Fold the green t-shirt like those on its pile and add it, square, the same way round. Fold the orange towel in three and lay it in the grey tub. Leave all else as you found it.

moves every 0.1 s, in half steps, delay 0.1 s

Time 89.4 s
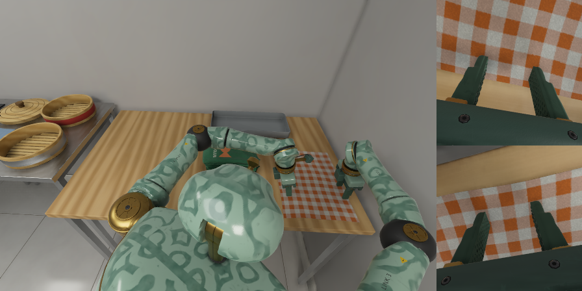C543 R626671367516599499494500400049e606613296 L572669368528596498494500400050e486614383

R498514499 L498514499
R499506497 L498506499
hold
R500500500
hold
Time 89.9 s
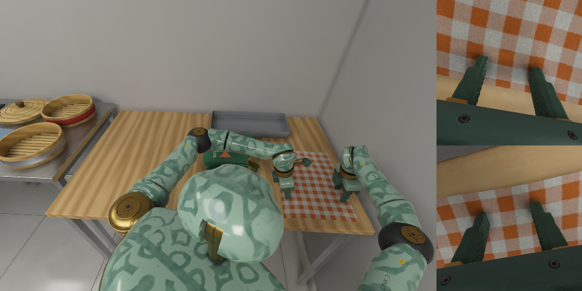C543 R626675367516599499494500400049e606616295 L572673368528596498494500400050e486616383

hold
R500502500
R500504500500500500490 L498502499502500501490
R500504500500500500490 L498504499502500501490
R500504500500500500497 L500502500
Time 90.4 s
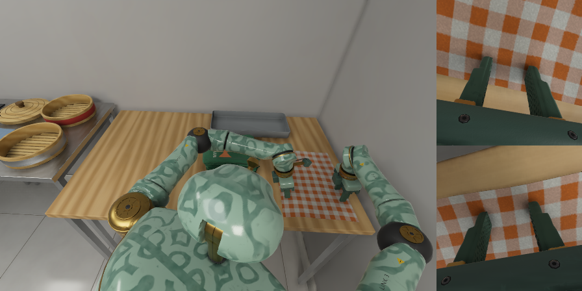C543 R626675367516599499494500400040e606616296 L572673368528596499494500400040e486616383

R500504500500500500503 L500502500499502502504
hold
L500502500500500500500
hold
R498504499500500500490 L500502500502500501490
R498504499500500500490 L500502500502500501490
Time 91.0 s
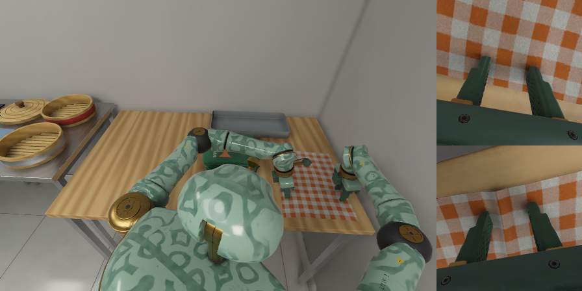C543 R626675367516599499494500400043e606616296 L572673368528596498494500400043e486617383

hold
R500504500500500500503
R501504498500500500495 L500502500500500500493
hold
hold
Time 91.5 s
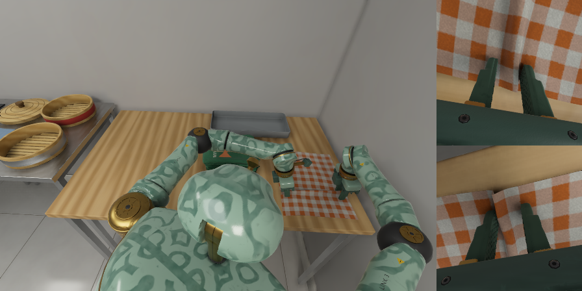C543 R626675367516599499494500400028e606616296 L572673368527596498494500400027e486616383

hold
R500504500500500500491 L500502500500500500493
hold
R500504500500500500503
hold
R500504500500500500490 L500502500500500500491
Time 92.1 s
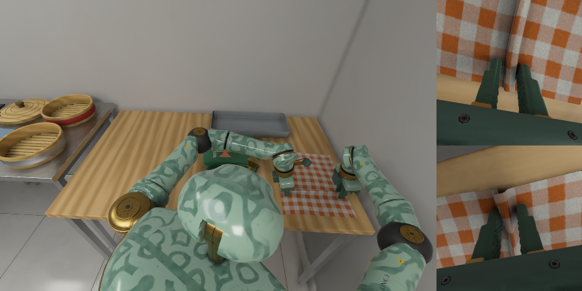C543 R626675367515599499494500400021e606616296 L572673368527596498494500400020e486616383

R500504500500500500490
R500504500500500500490 L500502500500500500503
hold
R500504500500500500494 L500502500500500500493
R500504500501500498494 L500502500500500500493
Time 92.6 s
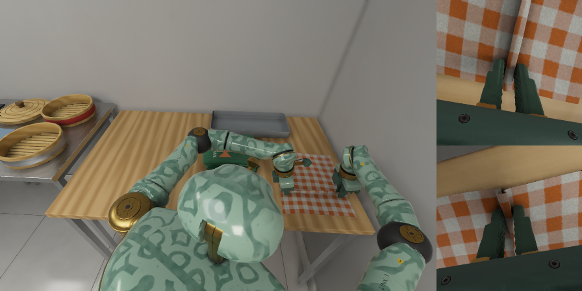C543 R626675367515599499494500400012e606616296 L572673368528596498494500400014e486617383

L500502500502500501494
R501504498500500500500 L500502500502500501495
L500502500500500500495
hold
hold
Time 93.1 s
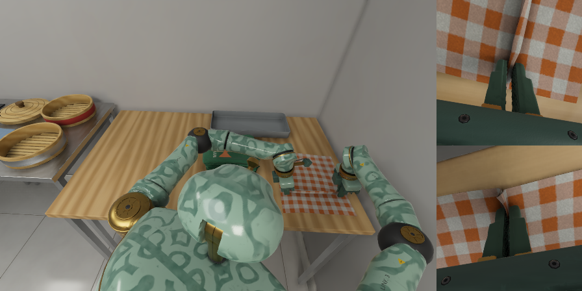C543 R626675367516599499494500400003e606616296 L572673368528596498494500400008e486616383

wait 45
R500490500 L498492499
R500474500 L498480499
R498456499500500500495 L500462500
R499446497 L500448500
R499440497 L499438497
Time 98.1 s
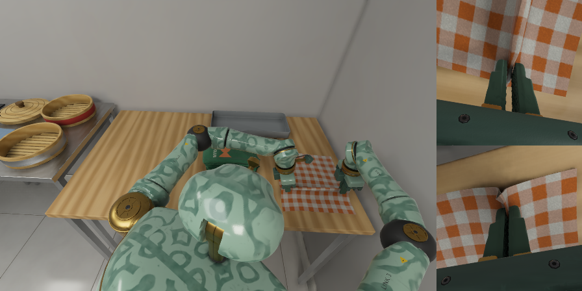C543 R626668367516599499494500400002e606613296 L572667369528596498494500400008e486614383

R498432499 L499432497
R498428496 L499430497
R499428495 L499428497
R497430494503500499500 L499428495503498499500
R496428491 L496426491504498500500
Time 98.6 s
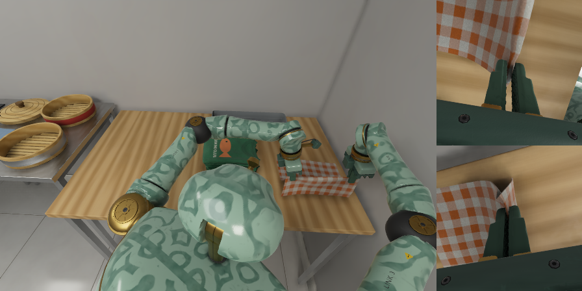C543 R626649366516599499494500400002e603602296 L572649368527596499494500400008e486603381

R495428488504500500500 L495428488504500500500
R494430487507500500500 L494430487507500500500
R493434484507500500500 L493432484507500500500
R491436481505500499500 L492434482507502500500
R483438474507504500500 L484438484507506500500
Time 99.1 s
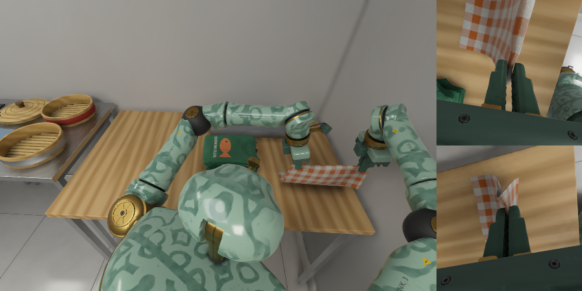C543 R624630363516599505494506400002e603592291 L571629365528596504494506400008e485591376

R472438465507510500500 L474438485507510500500
R459442455507516500500e518474450 L463442488507516500500
R450454450507522500500 L453452489507520500500
R446472454507522500500 L451472492507520500500
R441486458504520500500 L451486497504520500500
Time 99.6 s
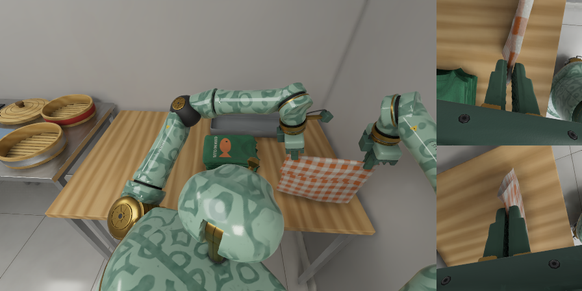C543 R614615352519598510480514403002e607584279 L562614361530595507480514403008e478581374

R439494462502520501500 L450494498502520501500
R435496464502522501500 L445496498502520501500
R431498464502522501500 L442496501503520499500
R425498466500522500500 L440496504503522499500
R421498468500522500500 L437498505500522500500
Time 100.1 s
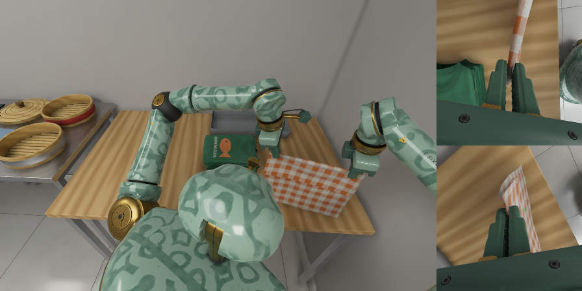C543 R597614342521597509462517409002e609581271 L547613361532595504462517409008e464581379

R418500470500522500500 L437498505499522502500
R422500475500520500500 L440498507502520501500
R429500479500518500500 L445498507502516501500
R445500484499514502500 L458498505499512502500
R462500489499510502500 L472498504499510502500
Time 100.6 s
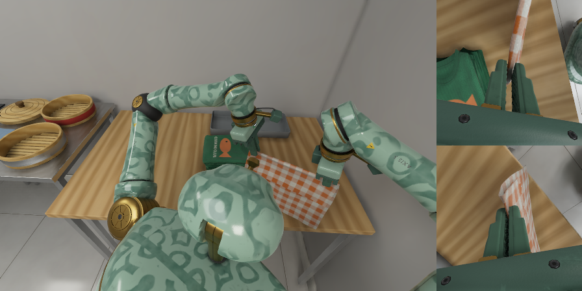C543 R576613335523597506446518418002e605578275 L531613363532595499446518418008e448584383

R480502495 L486500501
hold
hold
hold
hold
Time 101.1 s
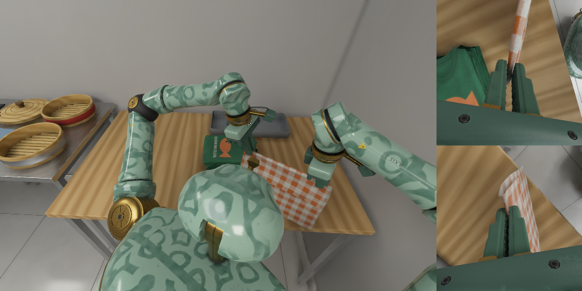C543 R572613334523597505443517420002e604577276 L528613364532595498443517420008e444585383

hold
hold
hold
hold
hold
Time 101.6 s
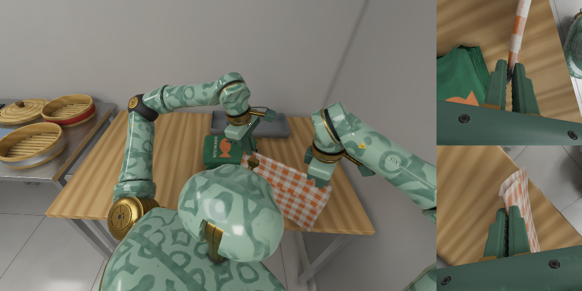C543 R572614334523597505443517420002e604577277 L528613364532595498443517420008e445585383

hold
hold
hold
hold
hold
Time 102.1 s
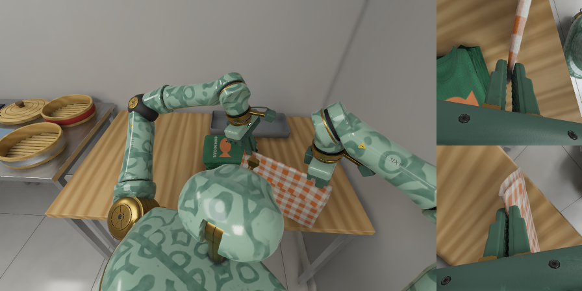C543 R572614334523597505443517420002e604577277 L528613364532595498443517420008e445585383

hold
hold
hold
hold
hold
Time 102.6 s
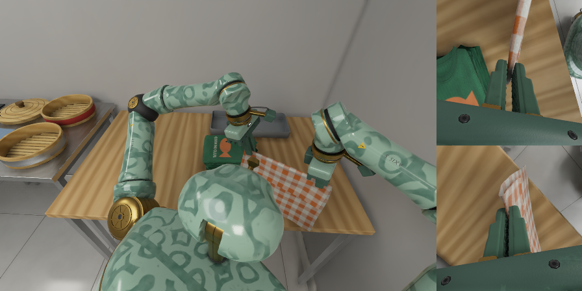C543 R572614334523597505443517420002e604577277 L528613364532595498443517420008e445585383

hold
hold
hold
hold
hold
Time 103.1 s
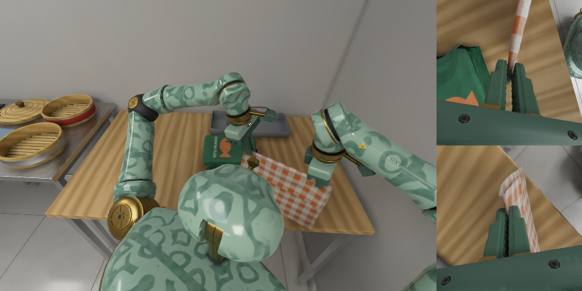C543 R572614334523597505443517420002e604577277 L528613364532595498443517420008e445585383

hold
hold
hold
hold
hold
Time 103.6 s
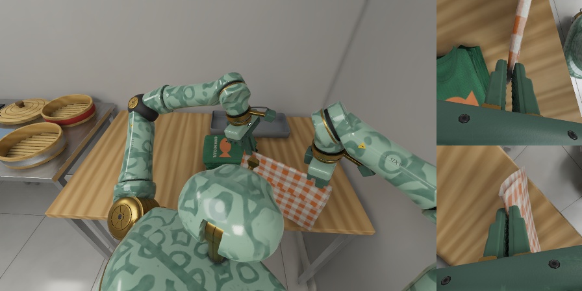C543 R572614334523597505443517420002e604577277 L528613364532595498443517420008e445585383

hold
hold
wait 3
B500502503
B498509513
B496518527
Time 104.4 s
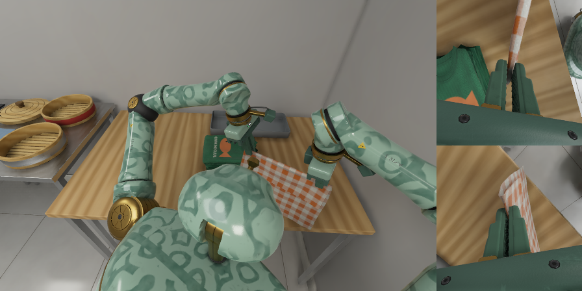C543 R572614335523597505443517420002e603577277 L528613364532595498443517420008e444585383

B494527540
B492534552
B490540560
B488544566
B487547571
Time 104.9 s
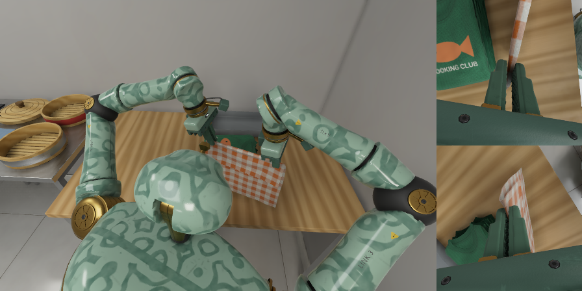C543 R541614355521597508457517411002e582577303 L493613376532595503457517411008e407585381

B487547573
B488545569
B489542564
B491538557
B493531547
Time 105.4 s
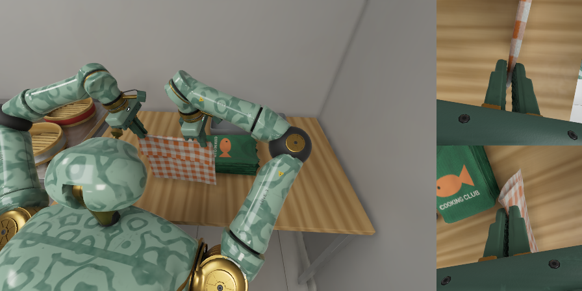C543 R486614375519597514482517403002e539577336 L433613383530595511483517403008e349585365

B495523534
B496514521
B499505508
hold
hold
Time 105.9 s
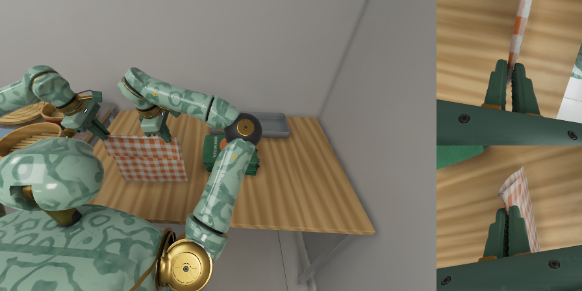C543 R460613379517597516494517402002e518577347 L407613381529595515494517402008e326585353

hold
hold
hold
hold
hold
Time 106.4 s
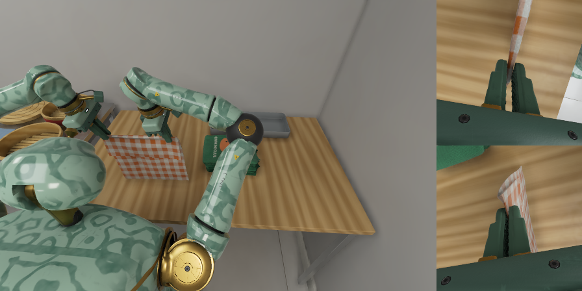C543 R461614379517597516494517402002e518577347 L408613381528595515494517402008e327585353

hold
hold
hold
hold
hold
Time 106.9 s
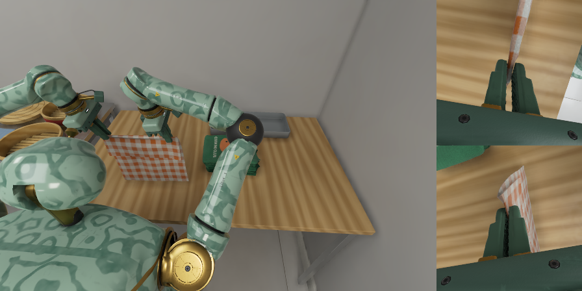C543 R461614379517597516494517402002e518577347 L408613381528595515494517402008e327585353

hold
hold
hold
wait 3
R501508503 L501506503
R504518509500498500500 L501516510498500499500
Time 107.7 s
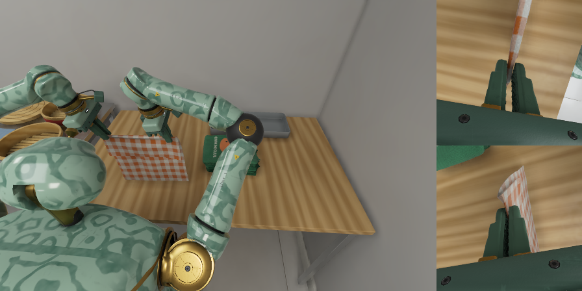C543 R461614379517597516494517402002e518577347 L408613381528595515494517402008e327585353

R505528519497498501500 L502528520
R505534526 L504536528497500501500
R506540534496500500500 L506544534496500502500
R508544542496500500500 L506546541497500501500
R507546543497500501500 L506546545497498501500
